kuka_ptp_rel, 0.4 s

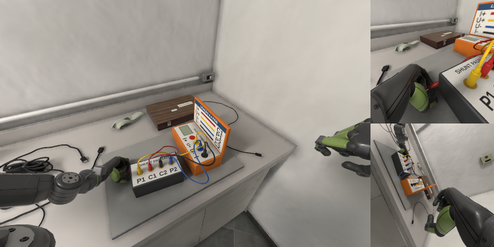R joints 46 46 2 132 -90 94 160, 385 -197 1191, 48 12 -87, 26 93 27, 14, tips 17 27 106, 17 68 108, 6 44 74, -10 40 66, -21 39 60. L joints 47 101 -95 131 153 26 -27, 350 346 913, 33 -48 -81, -89 -45 -10, 1, tips 17 -34 106, 18 -57 108, 7 -44 66, -10 -41 58, -21 -40 53. Torso joints 460. Base. Camera 102 29 1440, 74 26 -63, 33 -94 0

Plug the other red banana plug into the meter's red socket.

R: GRIP(14.0)
L: PTP_REL {A1 -0.83, A2 1.13, A3 3.18, A4 -1.79, A5 4.91, A6 -0.71, A7 -1.44}
L: GRIP(0.0)
L: SET_middle({middle_x 0.0, middle_y -1.1, middle_z -2.3})
L: SET_ring({ring_x 0.2, ring_y -1.0, ring_z -1.4})
L: SET_little({little_x -0.4, little_y -1.0, little_z -1.2})
